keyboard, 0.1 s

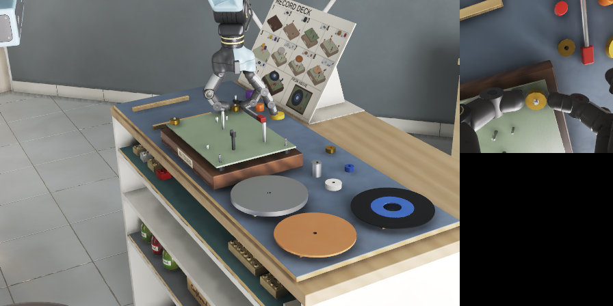R -13 721 1817, 0 100 0, 99 0 15, 27, tips 0 -27 157, 30 97 175, 0 23 160, -30 99 174. Base. Camera 795, -2 42 91, 100 4 0

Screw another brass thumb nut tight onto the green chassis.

> r1 q9 index 0 11 -6 ring 0 10 -6
